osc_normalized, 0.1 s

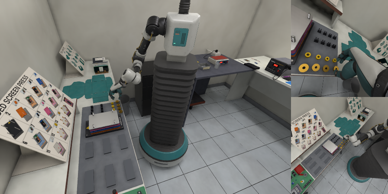R 228 -419 61, 0 0 -100, 12 -99 0, 30, tips 15 24 124, 24 69 125, 6 70 125, -10 41 66, -22 39 60. Base. Camera 1019 -67 702, -79 -12 -60, -17 98 3

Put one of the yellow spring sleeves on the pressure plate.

[0.000, 0.000, 0.000, 0.000, 0.000, 0.000, 0.37, 0.000, 0.000, 0.000, 0.000, 0.000, 0.000, 0.000, 0.000, 0.000, 0.000, 0.000, 0.000, 0.000, 0.000, 0.000, -0.030, -0.025, 0.005]
